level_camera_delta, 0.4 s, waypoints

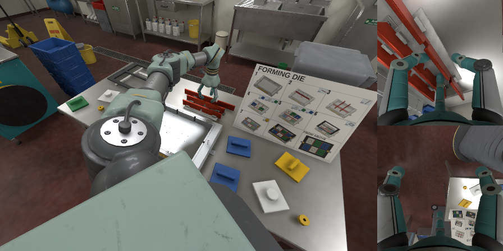R 455 255 -189, 0 100 0, -53 0 85, 142, tips 0 -82 147, 71 41 147, -71 41 147. L 112 552 677, 0 100 0, 50 0 87, 52, tips 0 34 147, 29 -17 147, -29 -17 147. Base. Head 58 50. Camera 591, 0 76 64, 100 0 0

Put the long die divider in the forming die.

R501500500500500500500 L500506500500500500497t500495500i496502500m504502500 B500500499 E500500
